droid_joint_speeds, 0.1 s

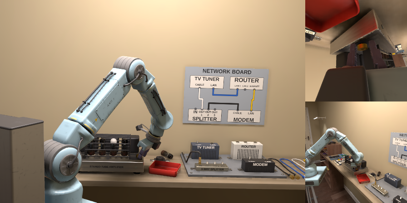R joints 14 42 5 98 16 57 44, 593 -10 81, 1 44 -90, -100 2 0, 29. Torso joints 551. Base. Camera -660 -702 546, 88 46 -15, 47 -88 3

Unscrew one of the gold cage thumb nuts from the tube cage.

[-0.15, -0.04, 0.02, 0.11, 0.11, -0.14, 0.12, 0.60, 0.000, 0.000, 0.000, 0.00]
